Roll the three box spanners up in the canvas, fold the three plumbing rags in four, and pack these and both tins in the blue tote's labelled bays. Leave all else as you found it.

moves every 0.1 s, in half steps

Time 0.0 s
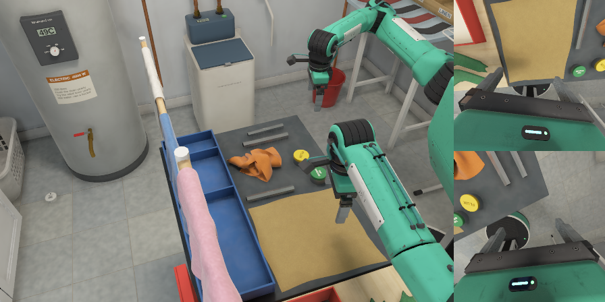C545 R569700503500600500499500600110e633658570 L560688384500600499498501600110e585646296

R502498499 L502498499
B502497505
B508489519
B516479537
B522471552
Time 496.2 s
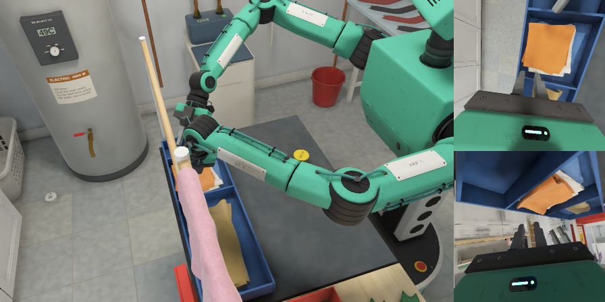C545 R457704454468559426592500461020e529641565 L463704421471595515593524528020e561658367

hold
hold
R503494497
L504498499
R503496497
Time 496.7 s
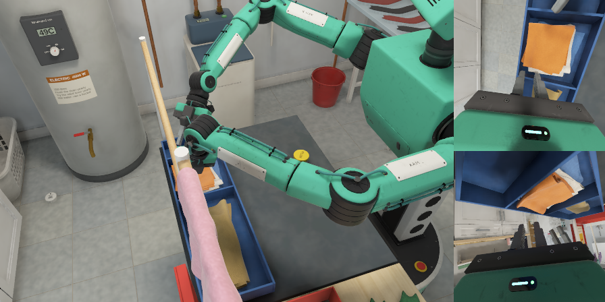C545 R457703454468559426592500461020e529640565 L464704421471595515593524528020e561658366

hold
hold
R504496499 L503496497498500501503
R511494501503496500500 L508492494
R521490504506492498507 L517486489500500500505
R537482511513484497500 L529474482
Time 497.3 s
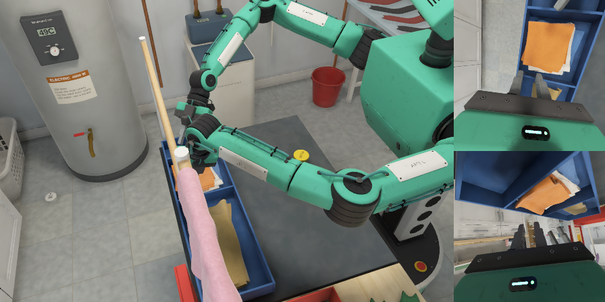C545 R459703454470560426593500462020e529640566 L465703420471595514593524528028e562657365

R552476517517478496506 L538462474500500500506
R561472518519474495500 L543458470e526476459
R561474518521474494506 L546458471500500500505
R559476516522472495500e507478499 L545462469
R560480514522472495504e506474495 L546466468502500499506
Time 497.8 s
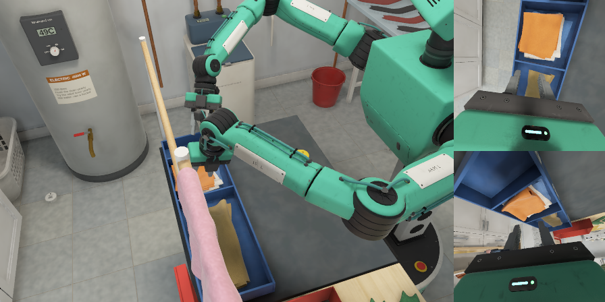C545 R474696460489574434599501485039e533635570 L476693413471595514593525528039e569651353

R560484511522474498500 L545470466
R559486509521474501504 L545474469499500498505
R558490505521474504500 L543478470
R558494502521474506504 L543482470497500497506
R558498499521474506500 L545484469497500497500
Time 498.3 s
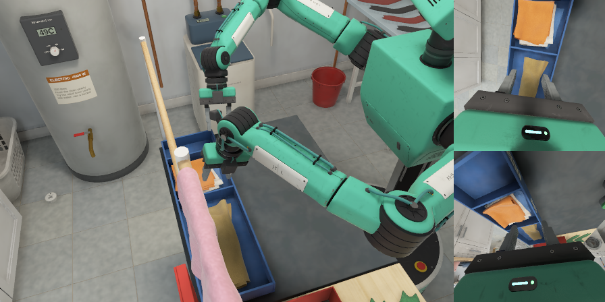C545 R489694462502586448599504509051e535628569 L487687404472595513593524528056e577649342

R558498499521474506504e501470476 L545484469496500498505
R558498499521474506500e501470473 L545486469496500498500
R557496500521474506504e501472473 L545488469497500497506
R560498501522474505500e500474472 L543486470497498497500
R560498501522474505504e502474470 L543484468497498497505
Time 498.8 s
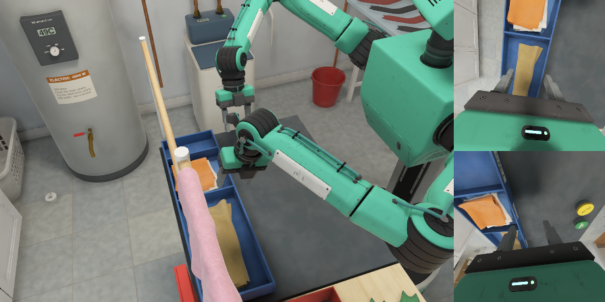C545 R504694462507594467594505534059e537620563 L498683396473596511593523528067e585647334

R558498499521474506500e502474468 L545486469497500497500
R557498500519474505505e502474468 L545486469497500497505
R557498500519474505500 L543486470
R554500500521474506500 L543488470496500498506
R556506499519474508500 L543488470496500498500
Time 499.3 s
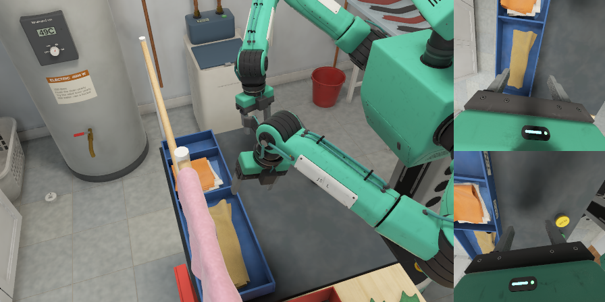C545 R519694462506599487583502556068e538612556 L510680388475597508593522528083e594646327

R556510499518474509504 L541488472496498498505
R557516498516474513500 L537492473495498497500e527492483
R559522496513474516500 L536494474493498495505
R559528494511474517500e508472450 L536494474493500495500
R557530495511474517503e509472444 L537494473495500497505
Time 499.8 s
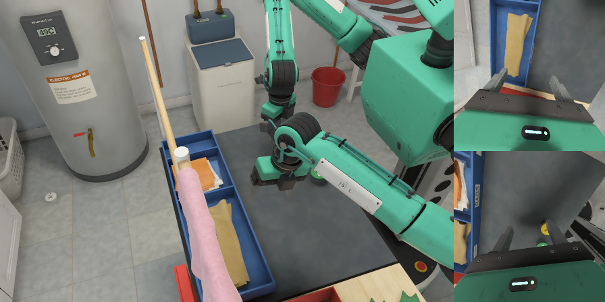C545 R534700461495600501566503575072e540605545 L519678381478597503594520528093e602644322

R557530495513474516500e508476437 L537494473495498497500
R558528492511474517500 L534494472495498497506
R558530492511472517500 L536494474493498495500
R557530495511472517500 L536494474493498495505
R557530495511474517500 L534494475495500497500
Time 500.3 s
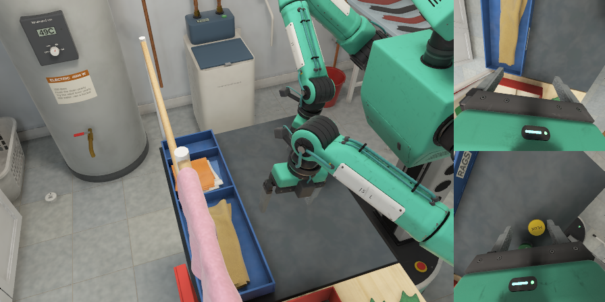C545 R549708459478597508545502589075e543598526 L529677373481598498594518529109e609644318

R555528494510476515503 L531494475495500497500
R542520495509482511500 L526494481
R526512497506488508500 L517496489496498498500
R511504501
L503498503
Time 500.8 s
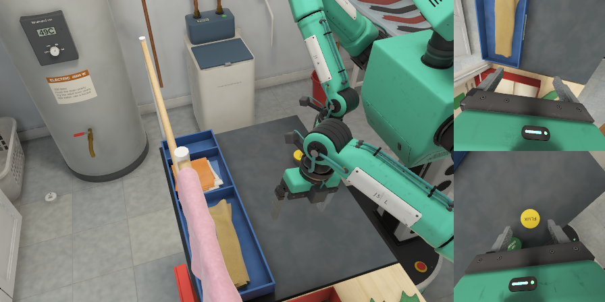C545 R558713458467594511531500595078e547596510 L534677368483598495594518529109e614644316

hold
hold
hold
hold
R500500503 L500498503
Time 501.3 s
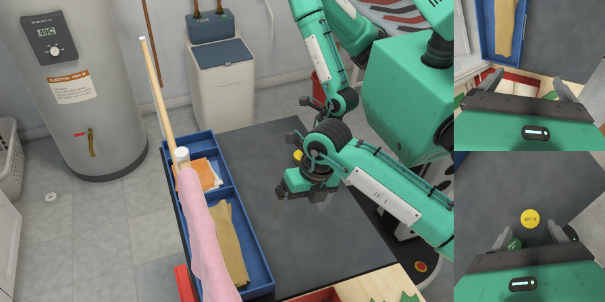C545 R558713458468594511531500595078e547596511 L534677368483598495594517529109e614644315

R499502506 L499498506
hold
hold
hold
R500504503
R497512503
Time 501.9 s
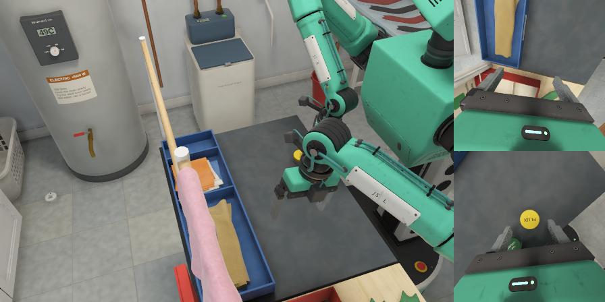C545 R558714458468594511531500595078e546596511 L534677369483598495594517529109e614644316

R494522505e492510486
R491530508e489514483
R489536509
R488536507
R488536507
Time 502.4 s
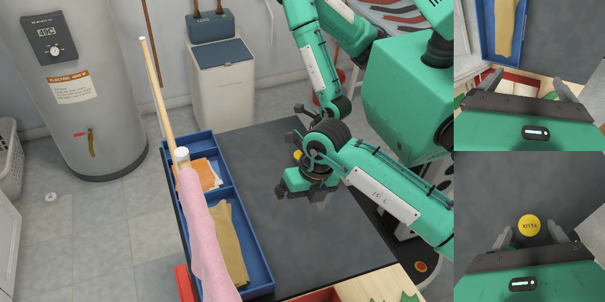C545 R555722459468594511532500595078e543600507 L534677369483598495594517529109e614644316

R491534508
R495524507
R495514504
hold
hold
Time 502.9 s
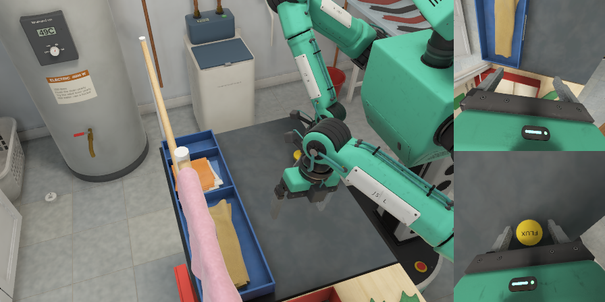C545 R553728460468594511532500595078e540605504 L534677369483598495594517529109e614644316

R503500503
R503500503500500500496
hold
hold
R501498502500500500496
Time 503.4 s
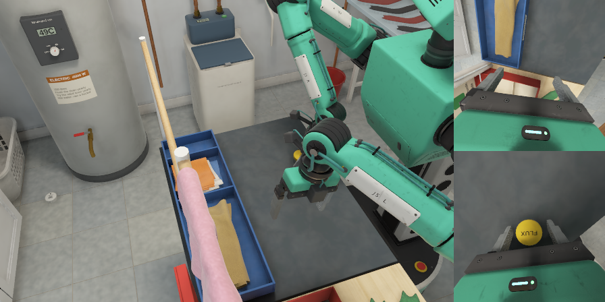C545 R553728460468594511532499595070e540605504 L534677369483598495594517529109e614644316

hold
R501498502498500501496
hold
R501498502500500500496
hold
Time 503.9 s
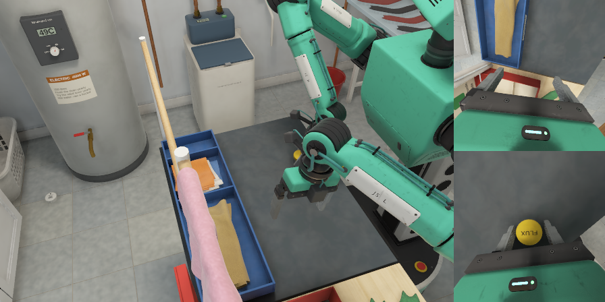C545 R553728460468594511532500595062e540604504 L534677369483598495594517529109e614644316

R501500502500500500496
hold
R503500503500500500496
hold
R500498503500500500496
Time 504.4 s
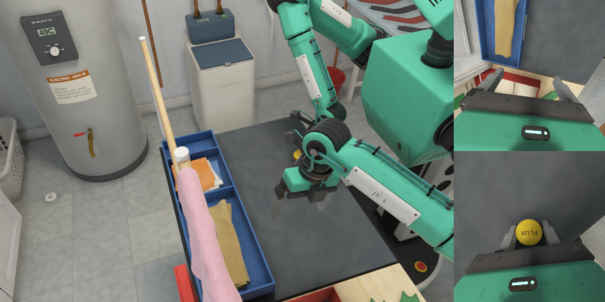C545 R553728460468594511532500595054e540605504 L534677369483598495594517529109e614644316

hold
R501498502500500500496
hold
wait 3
R498486504
R495472504
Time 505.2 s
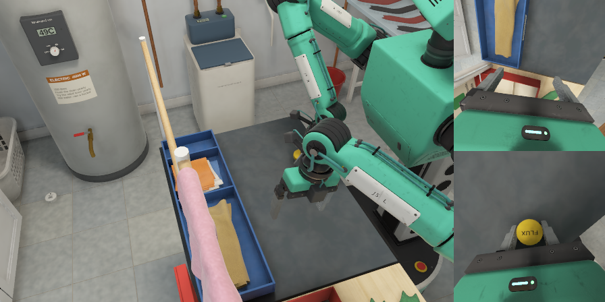C545 R553727460468594511531499595051e540604505 L534677369483598495594517529109e614644316

R488448504e518468545
R477428506e523460564
R456430510500504500500e515472573
R437448515500506500500e504488569
R424466517500508500500
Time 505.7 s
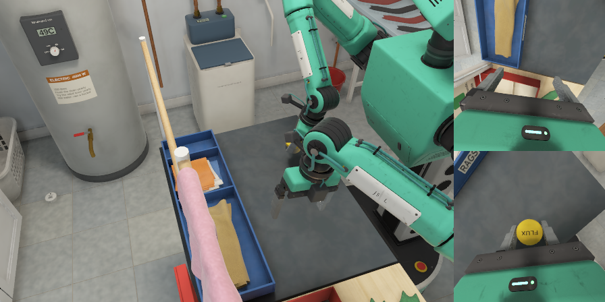C545 R544712462468594512533499594051e545597521 L534676369483598495594518529109e614644316

R421476517500508500500e477524560
R420480518500510500500e463544563 L501498502
R417480518500510503500e457556565
R417480518500508503500e470546552
R420482518500508500500e477544544
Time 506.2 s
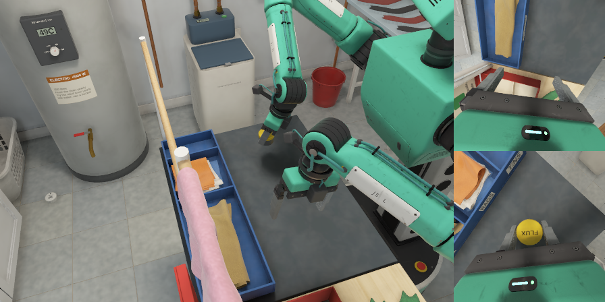C545 R521707466469594514541500591051e537606538 L534677369483598495594517529109e614644316

R419480517500510500500e477544539
R417482518501510502500
R417486515500508503500
R419494511500508503500e479536509
R417498508501510502500e473548504
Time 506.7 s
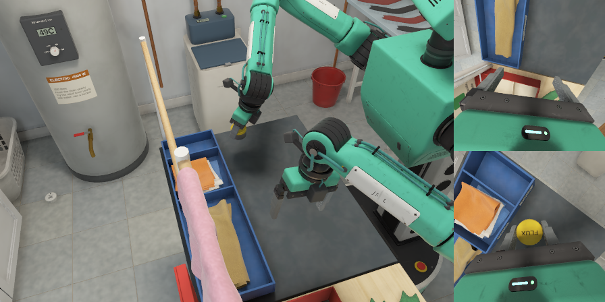C545 R499703469470594517549500587051e532616545 L534677369483598495594518529109e614644316

R415504509500510500500e475542494
R415504507498508501500e482530487
R417504508500508503500e484526480
R417504508501508502500e483526473
R415504507500510500500e482528468
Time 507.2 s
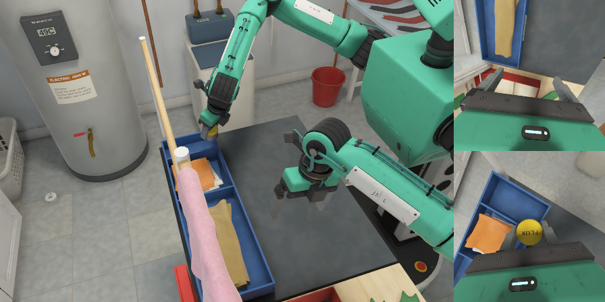C545 R475705471472594520556499583051e527624542 L534677369483598495594518529109e614644316

R417504505498510501500e481530467
R418508504500508503500e481532464
R423522500500506503500e479538455
R433534497
R455534495
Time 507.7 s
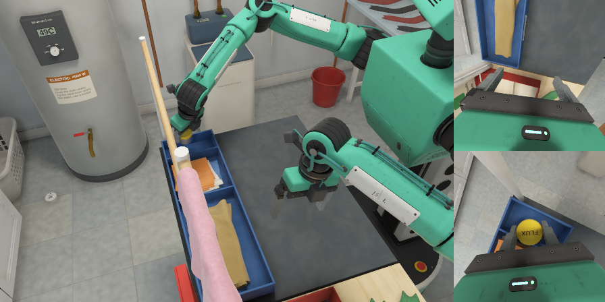C545 R454710472474594521562499579051e522633532 L534677369483598495594517529109e614644316

R475524494
R492510496
hold
hold
R501498502
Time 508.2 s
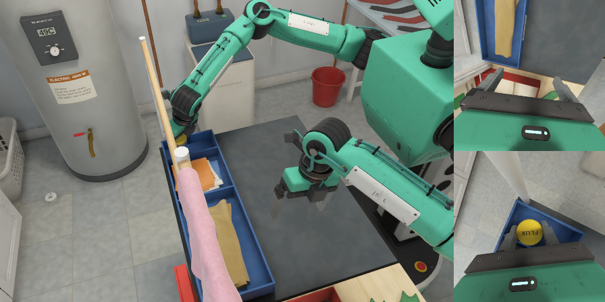C545 R451713471473594521561500579051e521636530 L534677369483598495594518529109e614644316

R501500502
R503512500e493522498
R503526500e489536499
R501536502e490536498
R501536502
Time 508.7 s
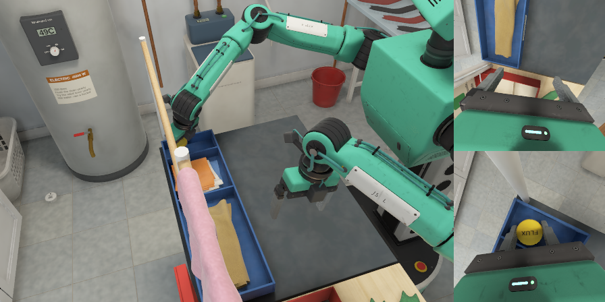C545 R450718471473594521562500579051e520641531 L534677369483598495594517529109e614644316

R501532502
R504526502
R503514500
hold
hold
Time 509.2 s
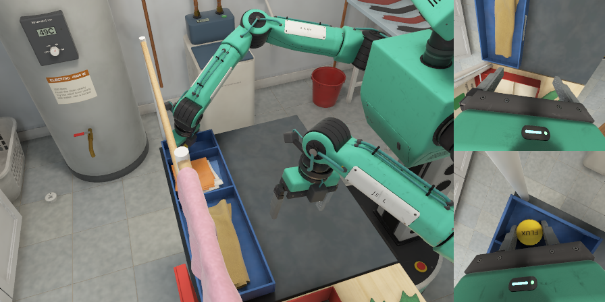C545 R450725471473594521562500579051e519644530 L534677369483598495594517529109e614644316

hold
R501498502
R501502502
R501504502
R503506503
R503504503
R501504502
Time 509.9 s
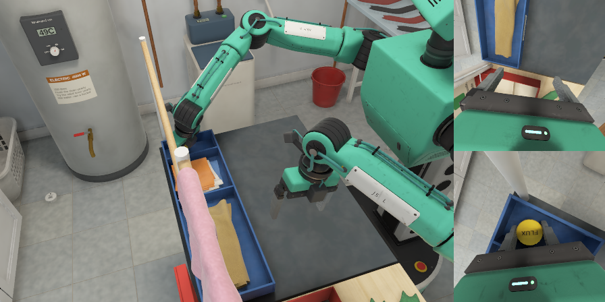C545 R450726471473594521562500579051e519645530 L534677369483598495594517529109e614644316

hold
R501498502
hold
hold
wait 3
R503498500500500500510
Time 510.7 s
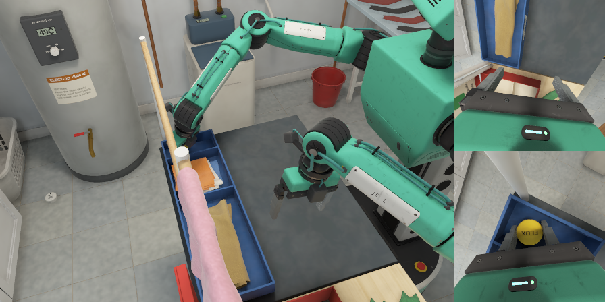C545 R450726471473594521562500579051e519645530 L534677369483598495594517529109e614644316

R503498500500500500508
hold
hold
hold
R503492503
R503484503
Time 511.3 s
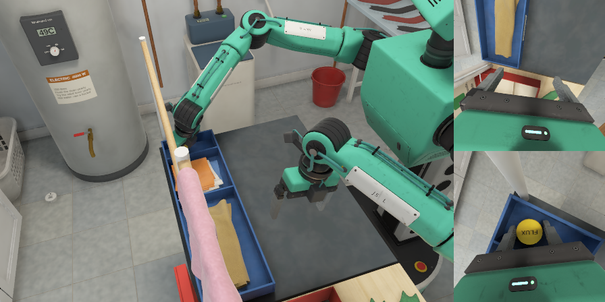C545 R450725471473594521562500579059e519645530 L534677369483598495594517529109e614644316

R501470502500502500500
R501458502
R503452500
R504452502
R513452503
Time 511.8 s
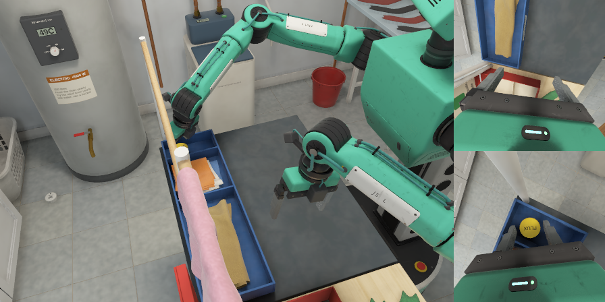C545 R451716471473594521562500578059e520641532 L534677369483598495594517529109e614644316

R520452502e509470505
R517468502e506480501
hold
hold
hold
